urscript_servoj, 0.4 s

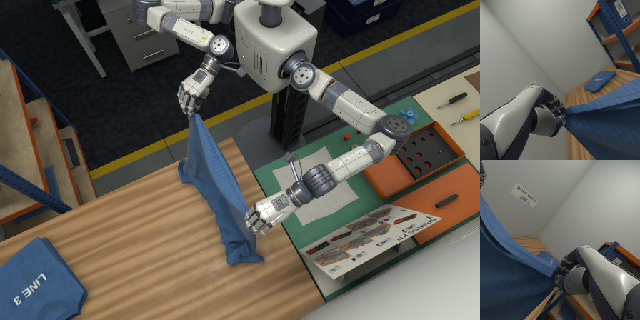R joints 113 12 -83 123 49 -95 95, 458 90 1232, 49 13 -86, 84 22 50, 0, tips 16 47 121, 20 62 126, 3 59 125, -13 53 122, -28 55 109. L joints 54 99 -37 101 106 -39 -8, 534 505 1231, 49 -9 -87, -85 16 -50, 0, tips 17 -45 122, 22 -60 125, 4 -59 125, -12 -53 122, -28 -55 109. Torso joints 718. Base. Camera 693 708 2201, -23 -35 -91, -79 62 -4
servoj([1.9800, 0.2152, -1.4548, 2.1388, 0.8489, -1.6507, 1.6564]) # right
rq_move(255) # right
set_thumb([0.016, 0.047, 0.121]) # right
set_index([0.020, 0.062, 0.126]) # right
set_middle([0.003, 0.059, 0.125]) # right
set_ring([-0.013, 0.053, 0.122]) # right
set_little([-0.028, 0.055, 0.109]) # right
servoj([0.9415, 1.7332, -0.6453, 1.7598, 1.8539, -0.6821, -0.1348]) # left
rq_move(255) # left
set_thumb([0.017, -0.045, 0.122]) # left
set_index([0.022, -0.060, 0.125]) # left
set_middle([0.004, -0.059, 0.125]) # left
set_ring([-0.012, -0.053, 0.122]) # left
set_little([-0.028, -0.055, 0.109]) # left
set_torso([0.718])
set_base([0.000, 0.000, 0.0000])

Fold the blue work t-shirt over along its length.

servoj([1.9803, 0.1668, -1.4435, 2.1249, 0.8506, -1.6473, 1.6580]) # right
set_thumb([0.019, 0.069, 0.109]) # right
set_index([0.020, 0.041, 0.118]) # right
set_middle([0.004, 0.050, 0.122]) # right
servoj([1.0258, 1.8432, -0.7739, 1.7847, 1.9571, -0.6430, -0.1981]) # left
set_thumb([0.019, -0.067, 0.110]) # left
set_index([0.020, -0.042, 0.118]) # left
set_middle([0.005, -0.050, 0.121]) # left
set_base([0.008, -0.001, -0.0380])
